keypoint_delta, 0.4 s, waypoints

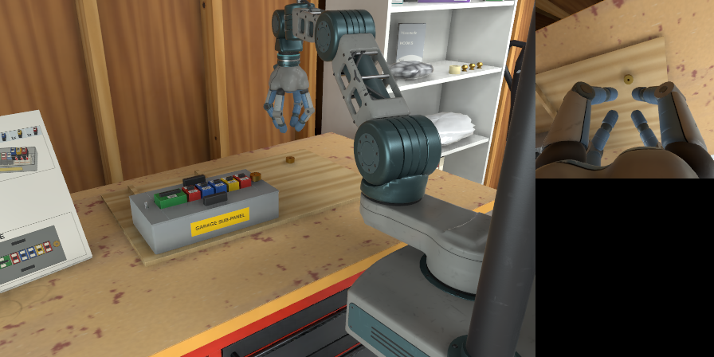R 52 347 1204, 0 100 -1, 88 -1 -48, 39, tips 0 -29 157, 30 0 157, 0 29 157, -30 0 157. Base. Camera 476, -1 39 92, 100 1 0

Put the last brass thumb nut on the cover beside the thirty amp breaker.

R504530515496501504504501500t500500500i500500500m500500500r500500500 B500500500
